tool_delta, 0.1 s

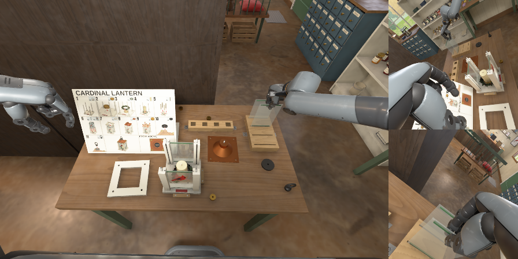R 332 563 561, 0 100 0, 0 0 100, 0, tips 16 39 123, 24 52 125, 6 52 124, -13 42 57. L -326 331 267, 0 100 0, -87 0 -49, 20, tips 17 -21 123, 26 -72 124, 6 -43 75, -13 -40 67. Base. Head 1 53. Camera 1602, 0 80 60, 100 0 0

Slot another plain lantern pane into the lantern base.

R519489467501500492500t506536480i498478489m500484489r500499500 L500500500t500500500i500500500m500499499r500500499
